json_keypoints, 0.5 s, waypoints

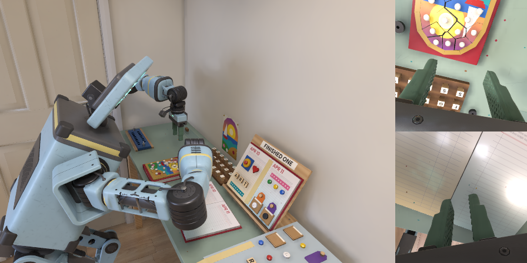R 438 -236 82, 1 0 -100, 51 -86 0, 21. L 507 106 175, -1 0 -100, -3 100 0, 59. Base. Camera 63 -1037 769, 39 82 -42, 90 -43 1
{"right": {"points": [437.4, -236.5, 202.3, 427.6, -218.8, 82.2, 448.5, -253.7, 82.3]}, "left": {"points": [508.2, 106.2, 295.2, 506.4, 145.8, 175.2, 508.5, 66.3, 175.3]}, "base": [0.0, 0.0, 0.000]}

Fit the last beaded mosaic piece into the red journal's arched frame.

{"done": true}
